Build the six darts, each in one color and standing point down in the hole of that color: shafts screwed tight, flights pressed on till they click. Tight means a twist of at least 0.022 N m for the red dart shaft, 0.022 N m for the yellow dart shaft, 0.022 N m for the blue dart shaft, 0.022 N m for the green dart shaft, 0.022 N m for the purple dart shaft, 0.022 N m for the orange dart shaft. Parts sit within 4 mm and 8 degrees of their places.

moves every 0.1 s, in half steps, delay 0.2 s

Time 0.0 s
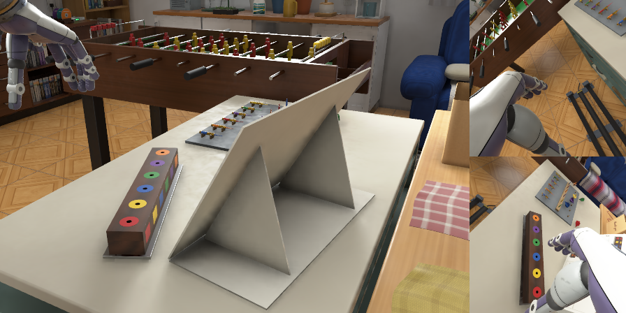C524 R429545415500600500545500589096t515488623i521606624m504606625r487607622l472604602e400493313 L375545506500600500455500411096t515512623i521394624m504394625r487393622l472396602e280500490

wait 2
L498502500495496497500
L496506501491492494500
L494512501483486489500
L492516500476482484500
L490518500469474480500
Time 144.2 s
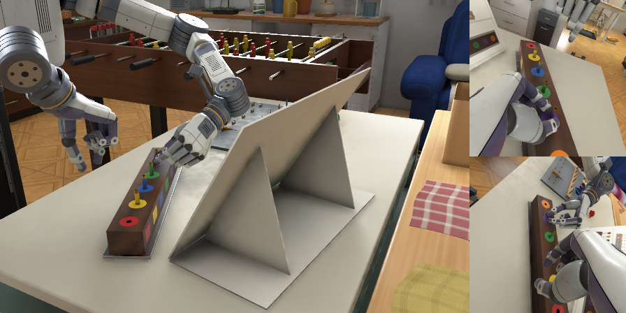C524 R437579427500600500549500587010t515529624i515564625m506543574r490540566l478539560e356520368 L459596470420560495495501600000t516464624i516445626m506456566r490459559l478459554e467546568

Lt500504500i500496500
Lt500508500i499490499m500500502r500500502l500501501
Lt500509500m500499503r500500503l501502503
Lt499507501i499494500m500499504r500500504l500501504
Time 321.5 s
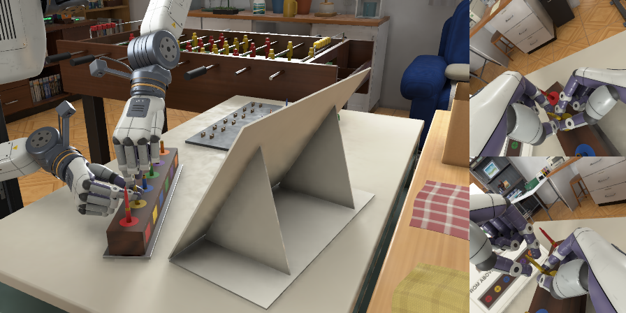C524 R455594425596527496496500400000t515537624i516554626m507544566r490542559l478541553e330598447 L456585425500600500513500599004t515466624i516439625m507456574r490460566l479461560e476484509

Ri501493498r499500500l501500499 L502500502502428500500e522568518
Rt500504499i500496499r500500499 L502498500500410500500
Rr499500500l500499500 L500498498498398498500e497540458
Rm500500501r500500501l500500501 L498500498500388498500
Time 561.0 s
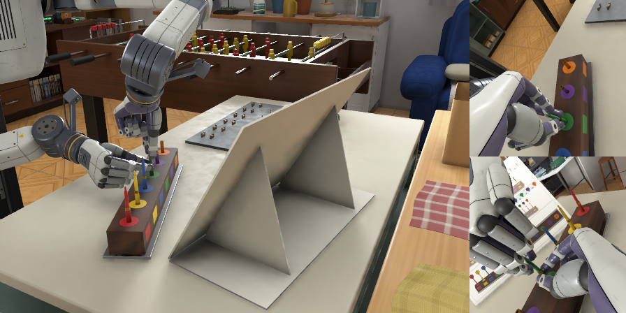C524 R455594454594528518519500402000t516537625i517555626m507545563r490542556l478542551e327598453 L457585455502600500547499412003t516466624i516442625m506455564r490458557l478459551e480512505

L500500498498416500500m500502505l500501503
L502502500498396500500m500501504r500500504l500500503e515510571
L502502502498394500500r500500502l500500502
L500500500496394501500r500500502e514504589
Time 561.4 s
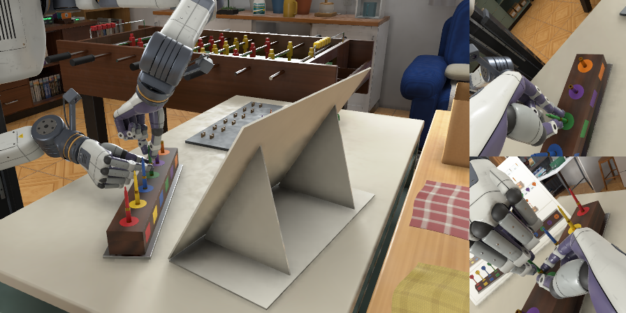C524 R455594454594528518519500402000t516537625i517555626m507545563r490542556l478542551e327598453 L457585455502600500578498437003t516466624i516440625m506457570r490459563l478460556e481512510

L500498500496392501500m500499502l500500502
Re500502500 L502498500496392501500l500500501e504492597
L502500500496392501500r500501501
L500500500496392501500l501501501e493480593
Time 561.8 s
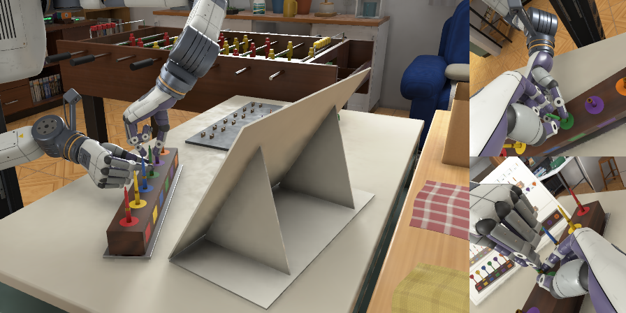C524 R455594454594528518519500402000t516537625i517555626m507545563r490542556l478542551e326598452 L457585455502600500600498508003t516466624i516440625m506457573r490459565l478460559e484513527

L500498500496398501500
L500498500496412501500e489466557
L498498500498430500500e492456530
Rt502511497i501491497r500501499 L500500500498440500500
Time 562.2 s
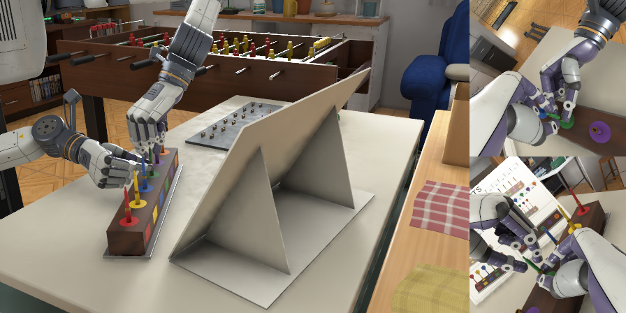C524 R455594454594528518519500402000t516537625i517555626m507545563r490542556l478542551e327599452 L458586455502600500568499574003t516466624i516440625m506456574r490460566l479461560e483510545

L500500500498442500500
L498502502498444500500e496500519
L496500501498446500500e498536529
L500500502498444500500
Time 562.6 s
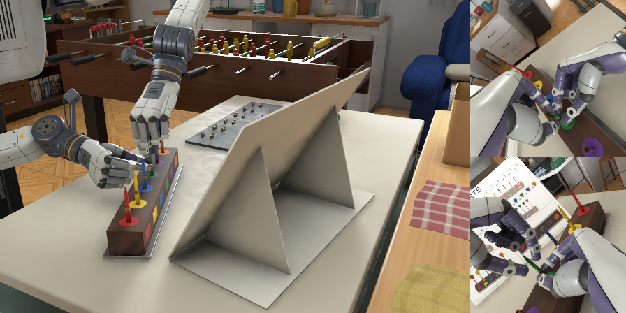C524 R455594454594528518519500402000t516538625i516555626m507545563r490543556l478542551e327598452 L458586455502600500535499594003t516466624i516440625m506456574r490460566l479461560e481502549

L502500502500436500500
L502500500500424500500
L502500498498414498500
L502498498498406498500
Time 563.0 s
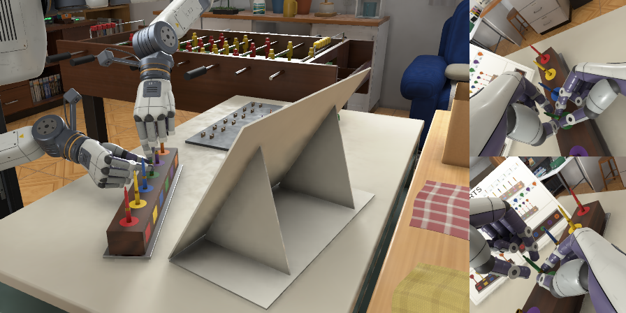C524 R455594455594528518519500402000t516538625i516556626m507545563r490543556l478542551e327599453 L457586455501600500488500599003t516466624i516440625m506456574r490460566l479461560e481509553

L500500500498398500500e514532419
L500500500498392500500
L500500498500392498500
L498502498500392500500e496536380
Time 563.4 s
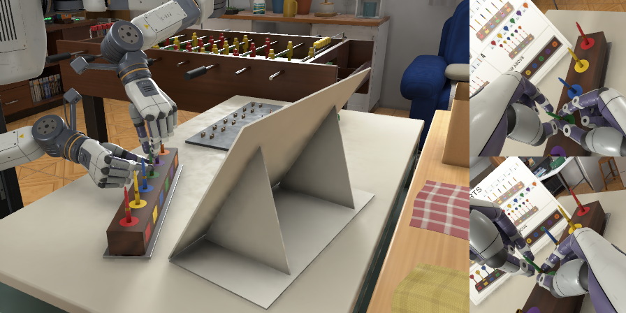C524 R455594454594528518519500402000t516538625i516556626m507545563r490543556l478542551e327599453 L458585455501600499428501569003t515466624i516440625m506456574r490460566l479461560e483517544

L496502501500402500500e491510389
L498500500502440500500
L498500502504478499500
hold
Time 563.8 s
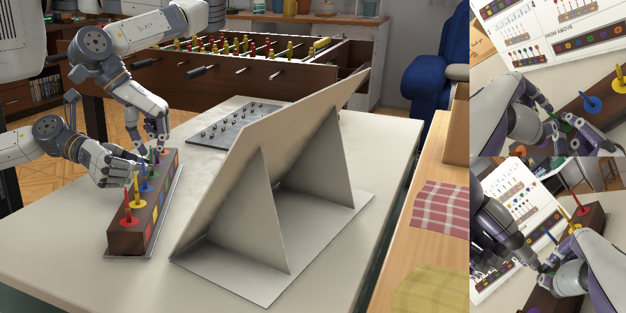C524 R455594454594528518519500402000t516538625i516556626m507545563r490543556l478542551e327598453 L457585455502600498400502505003t515466624i516440625m506456574r490460566l479461560e483523522

L500502502502500500500
hold
R500500500
hold
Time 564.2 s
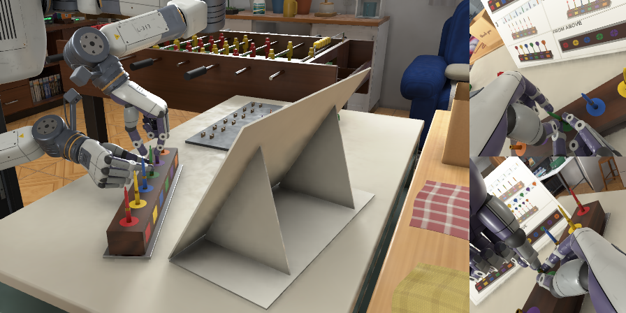C524 R455594455594528518519500402000t516538625i516556626m507545563r490543556l478542551e327598453 L457585455502600499400502501003t515466624i516440625m506456574r490460566l479461560e483523519

R498500502
L500500500
hold
hold
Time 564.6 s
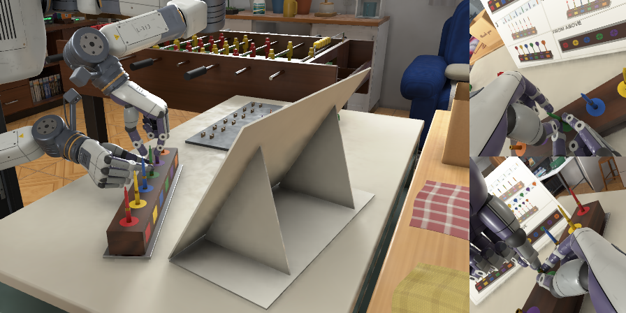C524 R455594455594528518519500402000t516538625i516556626m507545563r490543556l478542551e327598453 L457585455502600499400502501003t515466624i516440625m506456574r490460566l479461560e483523519

Lt499497500i500505500
hold
Lt500497500
Rt501510496i502489496 Lt500497500i501505500
Lt500497500i500505500
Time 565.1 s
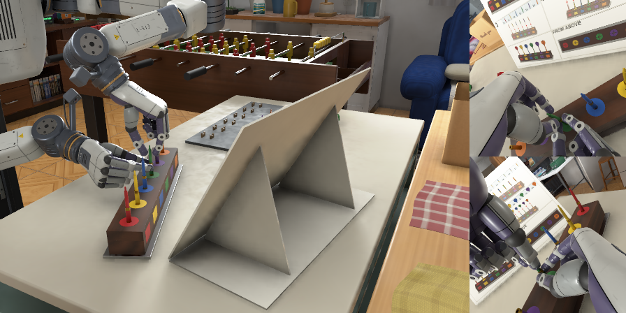C524 R455594455594528518519500402000t516538625i516556626m507545563r490543556l478542551e326598453 L457585455502600500400502501000t515465624i516443626m506456574r490460566l479461560e483523519

Lt500498500i500503500
Lt501497499i501504498l500500499
Lt501492497i501508496m500500497r500500497l500500498
Lt502490496i502509496l501500497
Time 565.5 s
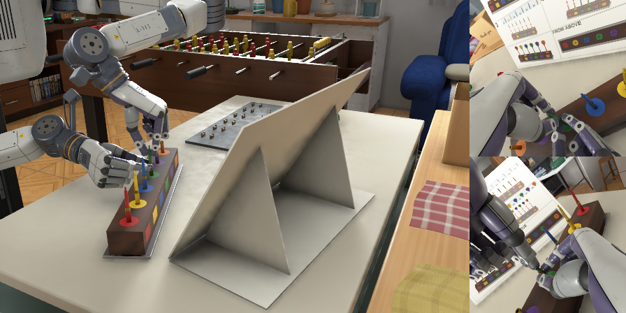C524 R455594455594528518519500402000t516538624i516555626m507545563r490543556l478542551e326598453 L457585455502600500400502501000t515463624i516446626m506456574r490460566l479461560e483523519

Lt502487496m500500497r500500497
L500500500500510500500t501488497i502511497m500500497r500500497l501499497
L500500500500550500500t501489497m500500497r500500497e507478543
L502500500502590500500i501512496m500500497r500500497l500500498
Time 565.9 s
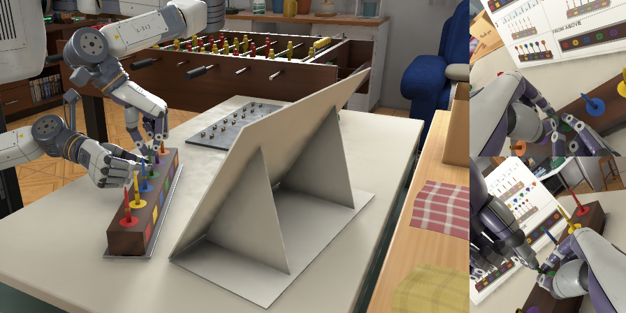C524 R455594455594528518519500402000t516538624i516555626m507545563r490543556l478542551e326598453 L457586455502600500400502501000t515462624i517447625m506456571r491460563l479461557e483523519

L502500502502612500500m500500497r500500497l500500498e505458611
L500500500502616500500
L500500500502616500500i502511496m500500497r499499497l500499498e489460613
L500500500500612502500
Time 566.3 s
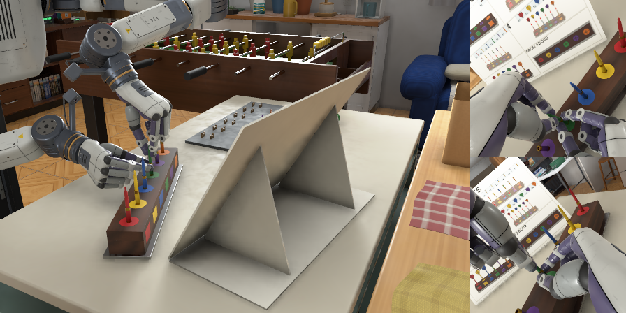C524 R455594455594528518519500402000t516538624i516555626m507545563r490543556l478542551e326598453 L458586455502600500414502551000t515462624i516447626m506456567r491460560l479461554e484517533

L500500500500600502500
L498500498500588502500m500499498r500499499l500499499e492444522
L498500498500578502500
L502500498500564502500e495434476
